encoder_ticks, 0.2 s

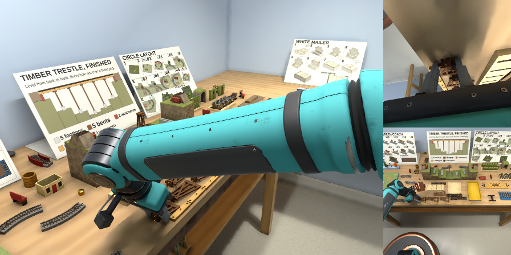R joints -55 -15 126 -32 71 99, 398 284 18, 42 -27 -87, 54 84 0, 33. Base. Camera -134 241 445, 92 -6 -38, -7 -100 -1
1426,1880,3478,1686,2853,3171,33,0,0,2048

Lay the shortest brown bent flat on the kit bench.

1426,1881,3477,1686,2854,3171,47,0,0,2048
